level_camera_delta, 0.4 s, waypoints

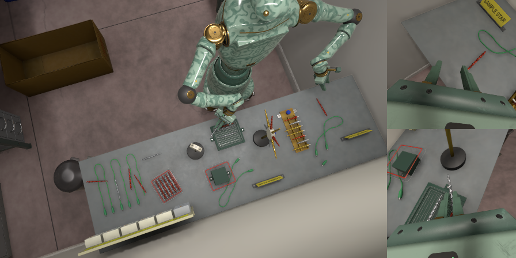R 151 1376 280, -41 72 -56, -80 1 60, 7. L 826 1375 546, 57 75 -32, -48 0 -88, 46. Base. Camera 1463, 1 98 19, 100 -1 0

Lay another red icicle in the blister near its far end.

R564507494502556497499 L506503427499552499500 B500500500
